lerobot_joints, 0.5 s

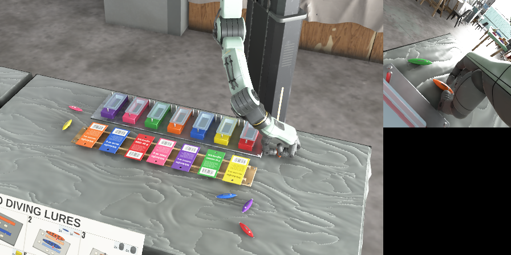R joints -72 8 78 40 -81 -86, 86 455 -1, -5 3 -100, -89 46 5, 8, tips 22 36 129, 24 74 131, 8 52 90, -14 49 79. Torso joints 785. Base. Camera 875 1496 1113, -32 -72 -62, -92 39 2
{"j1.pos": -71.9, "j2.pos": 8.0, "j3.pos": 78.0, "j4.pos": 40.0, "j5.pos": -81.1, "j6.pos": -85.6, "grip.pos": 7, "thumb_x.pos": 22.3, "thumb_y.pos": 36.2, "thumb_z.pos": 128.8, "index_x.pos": 23.6, "index_y.pos": 74.4, "index_z.pos": 130.9, "middle_x.pos": 7.8, "middle_y.pos": 52.4, "middle_z.pos": 89.8, "ring_x.pos": -13.6, "ring_y.pos": 48.7, "ring_z.pos": 79.3, "t1.pos": 785.3, "forward.pos": 0.0, "left.pos": 0.0, "turn_left.pos": 0.0}

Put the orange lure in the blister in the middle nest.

{"j1.pos": -71.9, "j2.pos": 8.1, "j3.pos": 78.1, "j4.pos": 40.0, "j5.pos": -81.1, "j6.pos": -85.6, "grip.pos": 2, "thumb_x.pos": 22.3, "thumb_y.pos": 39.2, "thumb_z.pos": 128.5, "index_x.pos": 24.6, "index_y.pos": 67.5, "index_z.pos": 129.4, "middle_x.pos": 7.8, "middle_y.pos": 52.4, "middle_z.pos": 87.3, "ring_x.pos": -13.6, "ring_y.pos": 48.7, "ring_z.pos": 77.8, "t1.pos": 785.3, "forward.pos": 0.0, "left.pos": 0.0, "turn_left.pos": 0.0}
